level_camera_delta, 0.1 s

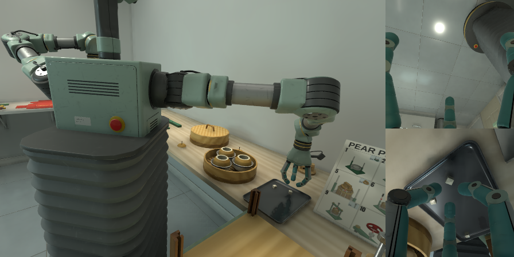R 444 423 674, 0 100 0, -47 0 -88, 28, tips 0 -22 146, 19 11 147, -19 11 147. L -496 139 991, 0 100 0, 99 0 -14, 142, tips 0 82 147, 71 -41 147, -71 -41 147. Base. Camera 490, 2 30 95, 100 -5 0

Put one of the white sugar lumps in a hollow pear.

R500503500500500500499t500500500i499500500m501500500 L500500500 B500500500
